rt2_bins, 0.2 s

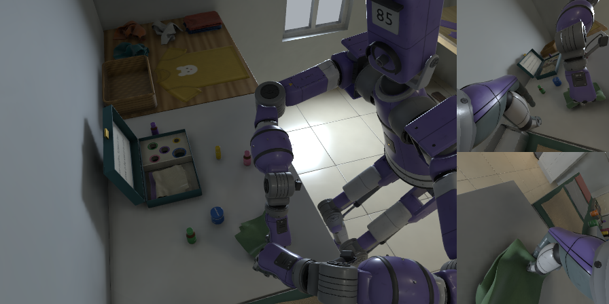R 492 144 26, 29 -27 -92, -9 95 -31, 0, tips 15 38 125, 17 52 126, 6 45 63, -10 43 56. L 555 289 189, 15 -21 -97, -55 79 -26, 13, tips 15 -27 124, 15 -67 126, 6 -44 74, -10 -40 66. Base. Camera 711 624 971, -15 -68 -72, -96 27 -5

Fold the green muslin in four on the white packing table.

0 128 128 128 128 128 128 255 127 121 131 127 136 131 128 128 130 128 127 129 128 128 128 128 128 128 219 128 128 128 128 128 128 128 128 128 128 128 128 128 128 128
